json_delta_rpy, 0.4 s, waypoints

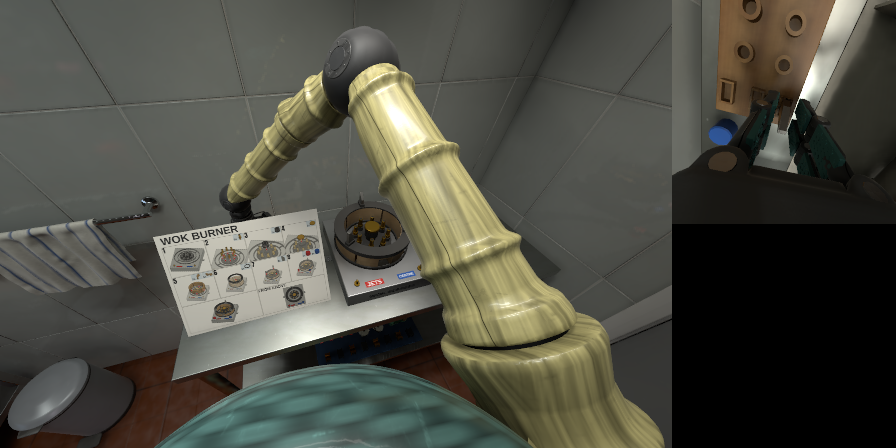R 700 196 50, 0 1 -100, -99 -12 0, 24. Base. Camera 131 -13 680, 72 -11 -69, -16 -99 0

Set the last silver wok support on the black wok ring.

{"arm": {"position": {"x": 0.1, "y": 0.2, "z": -10.9}, "rotation": {"roll": 0.0, "pitch": -0.1, "yaw": 0.0}}}
